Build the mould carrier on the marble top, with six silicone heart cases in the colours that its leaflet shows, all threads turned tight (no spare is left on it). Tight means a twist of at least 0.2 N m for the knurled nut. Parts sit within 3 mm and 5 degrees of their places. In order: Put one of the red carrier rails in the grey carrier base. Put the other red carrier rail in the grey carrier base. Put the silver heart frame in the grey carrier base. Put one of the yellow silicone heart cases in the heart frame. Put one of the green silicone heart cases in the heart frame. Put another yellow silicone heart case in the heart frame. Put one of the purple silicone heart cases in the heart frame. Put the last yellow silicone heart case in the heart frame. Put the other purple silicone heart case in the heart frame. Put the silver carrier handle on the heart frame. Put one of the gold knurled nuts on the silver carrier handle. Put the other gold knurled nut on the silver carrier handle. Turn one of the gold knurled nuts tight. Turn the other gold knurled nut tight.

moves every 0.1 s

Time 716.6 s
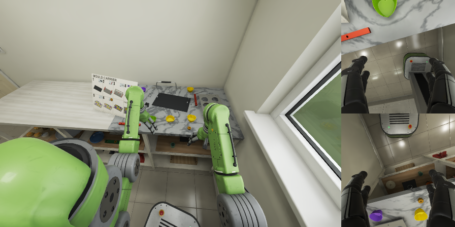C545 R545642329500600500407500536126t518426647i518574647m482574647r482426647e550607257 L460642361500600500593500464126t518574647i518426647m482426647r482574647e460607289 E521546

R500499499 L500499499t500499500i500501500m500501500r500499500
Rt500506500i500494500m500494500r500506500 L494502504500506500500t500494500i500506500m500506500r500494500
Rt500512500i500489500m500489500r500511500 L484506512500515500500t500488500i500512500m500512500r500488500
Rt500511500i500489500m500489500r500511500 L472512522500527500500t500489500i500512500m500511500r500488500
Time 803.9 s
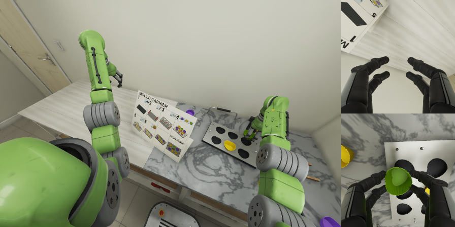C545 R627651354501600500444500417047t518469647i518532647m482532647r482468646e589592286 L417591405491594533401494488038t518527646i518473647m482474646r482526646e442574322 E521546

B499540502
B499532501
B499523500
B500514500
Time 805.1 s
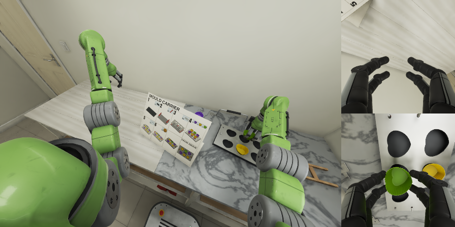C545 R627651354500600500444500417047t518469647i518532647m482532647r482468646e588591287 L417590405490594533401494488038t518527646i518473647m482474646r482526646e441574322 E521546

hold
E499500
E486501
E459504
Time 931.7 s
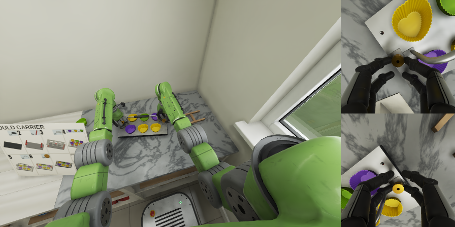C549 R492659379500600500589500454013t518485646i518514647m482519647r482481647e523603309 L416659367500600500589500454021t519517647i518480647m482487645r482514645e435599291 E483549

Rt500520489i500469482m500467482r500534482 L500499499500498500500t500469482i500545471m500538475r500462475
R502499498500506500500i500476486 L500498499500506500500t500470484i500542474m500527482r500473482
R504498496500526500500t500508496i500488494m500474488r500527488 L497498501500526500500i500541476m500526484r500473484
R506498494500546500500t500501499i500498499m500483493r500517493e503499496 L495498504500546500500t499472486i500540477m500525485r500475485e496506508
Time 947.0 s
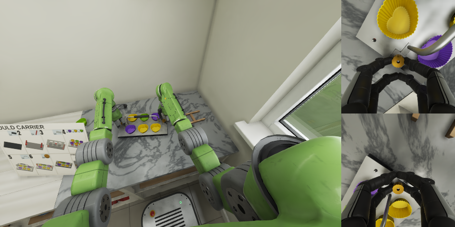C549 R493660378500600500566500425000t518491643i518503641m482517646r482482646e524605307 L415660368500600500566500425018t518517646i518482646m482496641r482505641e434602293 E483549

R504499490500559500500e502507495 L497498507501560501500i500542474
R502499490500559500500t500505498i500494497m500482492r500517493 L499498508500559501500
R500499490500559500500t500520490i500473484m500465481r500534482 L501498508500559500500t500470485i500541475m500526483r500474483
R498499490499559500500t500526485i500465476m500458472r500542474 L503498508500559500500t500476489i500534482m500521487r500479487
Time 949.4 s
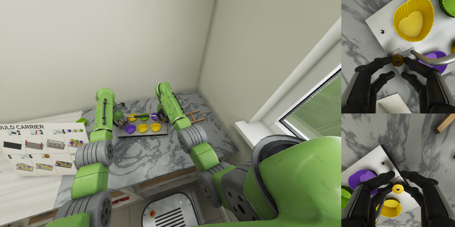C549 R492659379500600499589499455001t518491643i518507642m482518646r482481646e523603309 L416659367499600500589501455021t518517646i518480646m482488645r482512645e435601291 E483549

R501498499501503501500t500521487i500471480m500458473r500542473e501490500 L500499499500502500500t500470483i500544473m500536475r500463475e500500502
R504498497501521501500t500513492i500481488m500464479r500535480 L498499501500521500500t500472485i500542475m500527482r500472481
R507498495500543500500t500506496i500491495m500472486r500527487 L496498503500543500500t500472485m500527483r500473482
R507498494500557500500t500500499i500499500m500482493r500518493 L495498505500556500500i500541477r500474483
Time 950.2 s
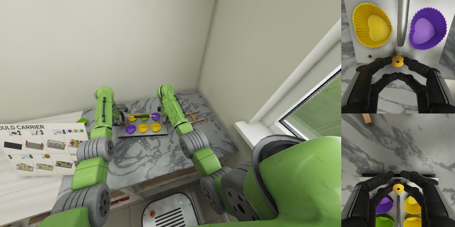C549 R494659375500600500499500400013t518484645i518513644m482519647r482481646e525609305 L414660370500600500499500400018t519516646i518482646m482495642r482505642e434602295 E483549

R499500489499560500500t500521489i500472483m500464480r500535480e500507499 L504498507500560500500t500479490i500531485m500520489r500480489e500503510
R497500491500560500500t500513494i500483490m500472486r500528486 L505498507500559501500t500492497i500513496m500508496r500492496
R496500491500557500500t500495502i500506503m500490496r500511496 L506498506500557501500t499500500i500500501m500499500r500500499
R496499495499539500500t500484505i500520507m500504500r500497500 L503498504501538500500t499501500i500498500r500501500
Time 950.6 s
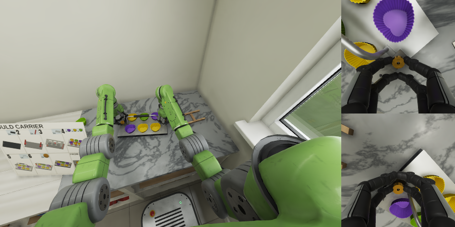C548 R493658372499600501426500433000t518491642i518504640m482518646r482482646e524611303 L415658374499600500426500433020t520518646i518482647m482494642r482506642e434602299 E483549

R498500498499517500500t500483505i500522507m500506501r500495501 L501499502500517500500t499501500i500498500m500499500r500501500
Rt500489503i500516504m500506501r500494501 Lt499501499i500497499m500499500r500501500
L500499499500500500500t499503500i500496500m500497500r500503500
Ri500502500m500501500r500499500 L501499498t500503499
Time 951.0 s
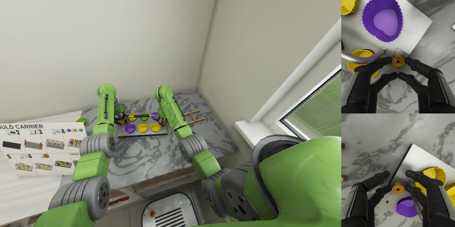C549 R493658371500600500416500445032t518476646i518524646m482524647r482476647e525612302 L416658374500600500416500445026t519521646i518478646m482492642r482508642e434602299 E483549

Li500499500
Rt500501500i500499500 Lt501500500m500492502r500509502
Lt500500501m500490503r500511503
R501499499 Lm500490503r500510503
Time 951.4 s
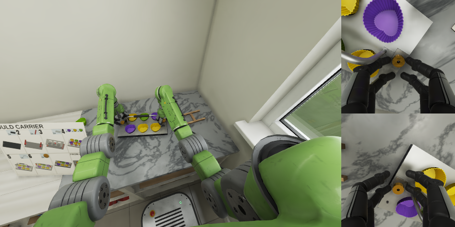C549 R492658371500600500416500445032t518476647i518524646m482524647r482476647e524612303 L416658374500600500417500445029t519522646i518477646m482485644r482516644e434602299 E483549

Lm500493502r500507502
L501499498
hold
Lm500498501
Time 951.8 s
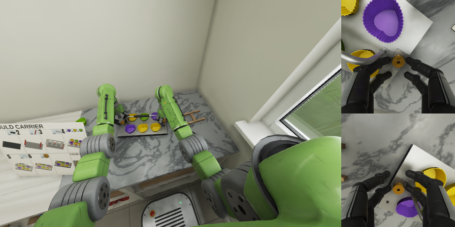C549 R493658371500600500417500445031t518477646i518523646m482524647r482476647e525612302 L416658374500600500417500445029t519523647i518477646m482478646r482522646e434602299 E483549

R501499500500489500500 L500499498500490500500
R503499503500468499500 L497499496500468500500
R505499505500449499500 L495499493500449500500
R505499506500442500500 L495499491500442500500
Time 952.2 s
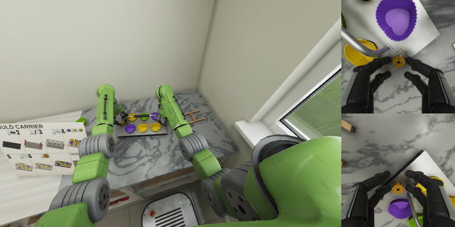C549 R494658373500600500444500417031t518477646i518523646m482524647r482476647e525610303 L415658373500600500444500417029t519523647i518477646m482477647r482522646e434601298 E483549

R503498507500441500500 L497500489500441500500
R501498508501441500500 L499499489500441500500e500501493
R499499508501441500500t500505500i500495500m500495500r500505500 L501499490500440500500t500495500i500504500m500505500r500496501
R498500507500441500500 L503499491500441500500
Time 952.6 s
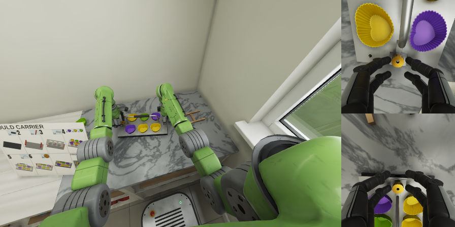C549 R494659376501600500524500403029t518478646i518523646m482523647r482477647e524605306 L414659370500600500524500403028t519522647i518478646m482478647r482522646e434602295 E483549

R496499507500441500500t500505500m500495500r500505500 L505500491500441500500t500495500i500504500m500506500r500496500
R495499506500441500500t500505500i500495500m500495500r500501500 L506499492501441500500t499500500i500499500m500506500r500494500
R495499503501451501500i500495500m500499500 L506499493500451500500t500488495i500518493m500517493r500483493
R497499501501473501500t500506498i500490497m500488496r500512496 L504499496500473500500t500475487i500536481m500533481r500466481
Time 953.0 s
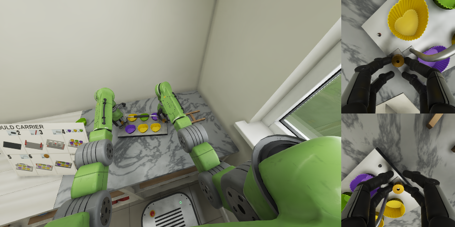C549 R493659379501600499582499443018t518484646i518517646m482519647r482480647e523601308 L416659367500600500582501443023t518519647i518479647m482484647r482516647e435600291 E483549

Rt500515492i500477488m500473487r500527487 L502499498t500466480i500546469m500540470r500459470
Rt500522487i500468480m500463478r500538479 Lt500469482i500544471m500530478r500470478
R502498498500511500500t500515491i500478487m500466481r500534482 L499498499500511500500t500469483i500545472m500530480
R505498496500533500500t500507497i500489495m500473487r500527488 L496498500500533500500i500544472r500470480
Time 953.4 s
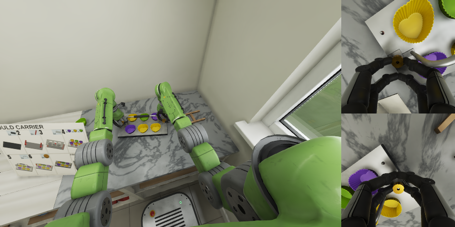C549 R492659379500600500589500455000t518493642i518503640m482517646r482482646e523601308 L417659367500600500589500455018t518516645i518481645m482495641r482505641e435600291 E483549

R507498494500551500500t500499500i500499500m500482493r500517493e501504500 L494498503500551500500e495506508
R506498491500558500500t500493503i500509504m500492498r500507498 L494498505500559500500
R504498490500560500500t500491503i500512504m500496499r500504499 L496498506500560500500t499473486i500539478m500525484r500475484
R504498491500560500500t500496501i500507502m500492497r500509497 L495498506500560501500t499473485i500540476m500527482r500473482
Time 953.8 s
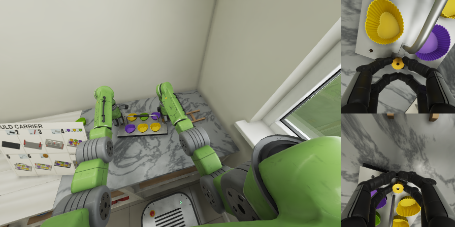C549 R494658376500600500530500405007t518487645i518510643m482518647r482481646e524603305 L415658370501600500530500405013t520514645i518485645m482495641r482505642e434601294 E483549

R501499490500560500500t500510495i500487493m500477489r500524490 L495498505500560501500t498475487i500536479m500525484r500475484
R497500489500559499500t500523488i500470482m500461478r500538479 L494498506500560500500t499478489i500530483m500522487r500477487
R493499490500559499500t500519490i500474484m500463479r500535480 L492497506500559501500t499496498i500509495m500513493r500487493
R489499491500559500500t500503498i500493497m500478490r500518492 L495499505501559500500t499511505i500492504m500495502r500505502
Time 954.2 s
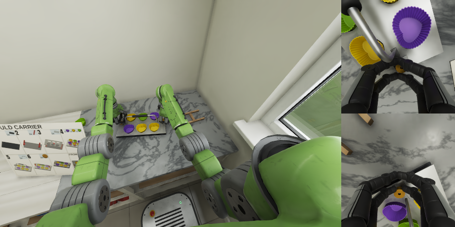C549 R494658373501600500458500409000t518493642i518503640m482515645r482489644e523609303 L415658373500600500458500409000t520502640i518495641m482495642r482505642e432601298 E483549

R488497496500549501500t500488503i500513505m500503500r500493502 L497500504501549500500t499518506i500485505m500487504r500513504
R492498499500527500500t500482505i500522507m500517505r500481506 L496501502500528500500t499519506i500485504m500484504r500515504
Rm500518504 Lt498524507i500485504r500513503
Rt500492502i500512503m500517504r500488503 Lt496528507i500483503m500492501
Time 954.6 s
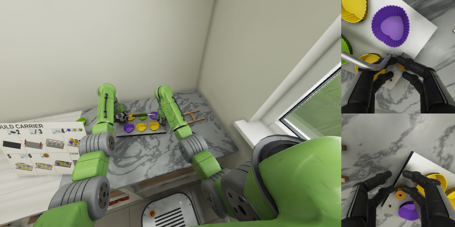C548 R492658372500600500416501445027t518477646i518520646m482519646r482481646e523612303 L417657375501600500418501443000t523503640i518489643m482481646r482519646e433600300 E483549

Lt495533508i500480505
R498499499500500500500t500501500m500501500 Lt494537508i500477505r500502500
Rt500501500m500497499 Lt494540508i500474505
Ri500499500 Lt493544508i500471506
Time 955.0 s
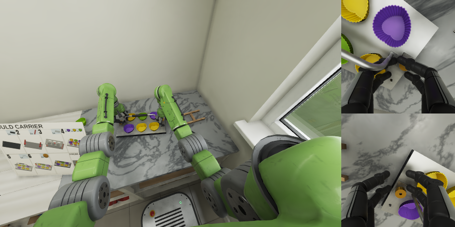C549 R492658372500600500416500445032t518476646i518524647m482525647r482477646e523611303 L417657375501600500418501443000t523505640i518491643m482477646r482522646e433600300 E483549

Rm500498500 Lt492546508i500468506
R499499499t500501500 Lt491547508i500464506
Lt490548508i500461506
Lt489550507i500458505
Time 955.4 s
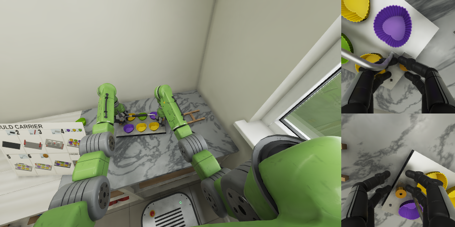C549 R492658372500600500417500445031t518477646i518523647m482524647r482477646e523611303 L417657375501600500419500442000t523506640i518491642m482477646r482523646e433600300 E483549

Li500455505
Lt488551507i500452504
Lt488552507i500449504
Lt488553507i500446503
Li500445503
Li500444503
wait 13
Li500443503
hold
hold
hold
hold
hold
hold
hold
hold
hold
hold
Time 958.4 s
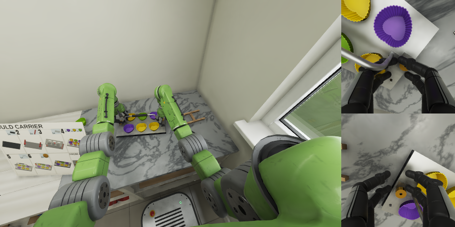C549 R492658372500600500417500445030t518477646i518523647m482523647r482477646e523611303 L417657375500600500419500441000t522506640i518491642m482477646r482523646e433600300 E483549

hold
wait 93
L495498498
L497495498
L497491498
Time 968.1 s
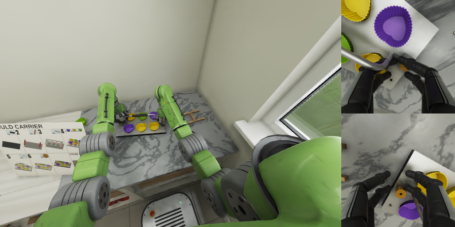C549 R492658371500600500417500445030t518477646i518523647m482523647r482477646e523611303 L417657374501600499419500441000t522506641i518492642m482477646r482523646e434600299 E483549

L494487497501504501500t488551507i500444504m500501500r500499500
L488486496501496501500t488554506i500442503m500499500r500501500
L481487494501486501500t488550506i500445504m500501500r500499500
Rm500498500e499499502 L482498493501472499500t496509499i500500499m500498500r500502500e491498500
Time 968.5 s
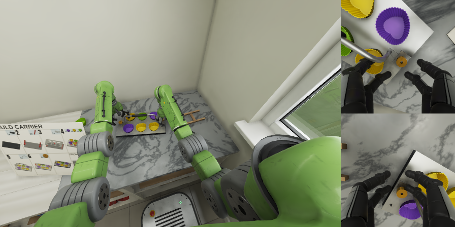C549 R492657371500600500417500445030t518477646i518523647m482524647r482477646e523611303 L414653374499600500426500433097t512554648i518441648m482477646r482523646e432599299 E483549

Rm500499500 L490501494500460499500t505476499i500529500e495499497
L496501493500451500500t507472499i500533500e498501497
Re499503503 L500499492500448500500t504480498i500522498
L501499490500449500500t502491498
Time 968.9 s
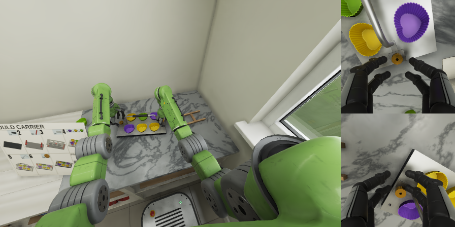C549 R493659371501600500417501445030t518477646i518523647m482523647r482477646e525612302 L412655372500600500473500404046t517530648i518469648m482476646r482524646e433601297 E483549

L501499491500453500500
L501500494500470500500t501499500
L501500497500488500500
hold
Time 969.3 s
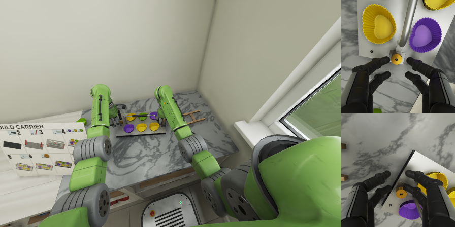C549 R493659371501600500417501445030t518477646i518523647m482523647r482477646e524613303 L412655370500600500526500404034t518525647i518475646m482476646r482524646e432600295 E483549

hold
hold
hold
L499500500500501500500
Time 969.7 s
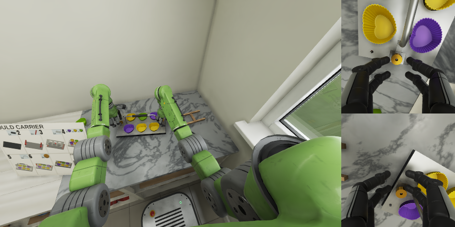C549 R493659371501600500417500445030t518477646i518523647m482523647r482477646e524613303 L412655369500600500526500403034t519525647i518475646m482476646r482524646e432600295 E483549

L497503502
L498506501500501500500
L499508500t500498500i500502500m500501500r500499500
L500507499t500495499i500507499m500506499r500493499
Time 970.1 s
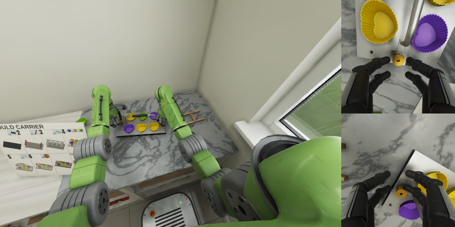C549 R493659371501600500417500445030t518477646i518523647m482523647r482477646e524613303 L411658370500600500525500403033t519524647i518475646m482476646r482524646e432600296 E483549

L501503499t500499500i500502500m500501500r500499500
L501501498
hold
hold
Lt500497500i500502500m500502500r500498500
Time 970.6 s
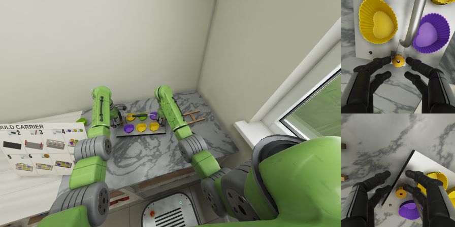C549 R493659371501600500417500445030t518477646i518523647m482523647r482477646e524613303 L411659370500600500525500403029t519523647i518478646m482477646r482523646e432601296 E483549

Lt500495500i500504500m500504500r500496500
Lt500495500i500504500r500496500
Lt500495500i500504500m500504500r500496500
Lt500501500i500500501m500504501r500496500
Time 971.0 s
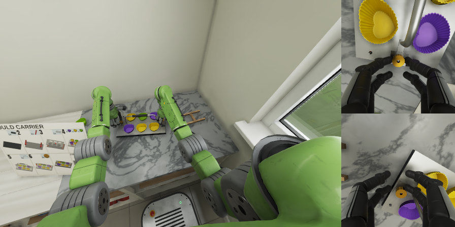C549 R493659371501600500417500445030t518477646i518523647m482523647r482477646e524613303 L411659370500600500525500403023t519519647i518480647m482480646r482519646e432601296 E483549

Lr500496500
Lt500498499i500502499m500499500r500499500
Lt500483494i500521491m500518492r500482492
Lt500471486i500538478m500535479r500466480
